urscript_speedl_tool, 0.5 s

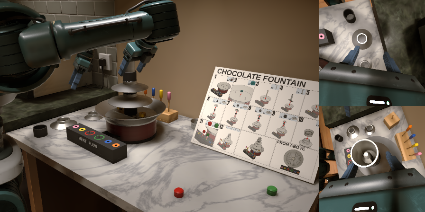R -104 232 1081, -42 81 40, 69 0 72, 78. L -368 329 1237, -42 89 -17, -38 0 93, 70. Base. Camera 487, 0 32 95, 100 -1 0

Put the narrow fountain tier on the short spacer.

speedl(in_tool([-0.102, -0.060, -0.116, -0.20, -0.11, 0.31]), a=5) # right
rq_move(74) # right
speedl(in_tool([0.014, -0.081, 0.146, -0.27, 0.04, 0.51]), a=5) # left
rq_move(93) # left
set_base([0.000, 0.000, 0.000])
